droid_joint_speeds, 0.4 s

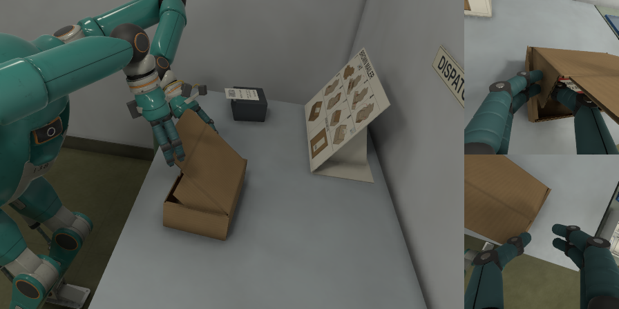R joints 152 69 -91 109 -78 85 -55, 523 -125 1030, 38 -1 -93, 54 -81 23, 30, tips 0 -24 146, 12 23 146, -12 23 147. L joints 141 77 -107 136 -136 58 18, 549 112 919, 75 -24 -62, -14 -97 21, 0, tips 0 10 145, 12 -6 147, -12 -7 147. Torso joints 337. Base. Camera 746 -787 1537, -12 81 -58, 97 23 12

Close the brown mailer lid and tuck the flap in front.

[0.09, -0.98, 0.03, -0.95, 0.21, 0.57, -0.53, 0.76, 0.000, 0.000, 0.000, 0.000, 0.000, 0.000, 0.000, 0.000, 0.000, 0.00, 0.00, 0.00, 0.00, 0.00, 0.00, 0.00, 1.00, 0.000, 0.000, 0.000, 0.000, 0.000, 0.000, 0.000, 0.000, 0.000, 0.000, 0.000, 0.000, 0.000]
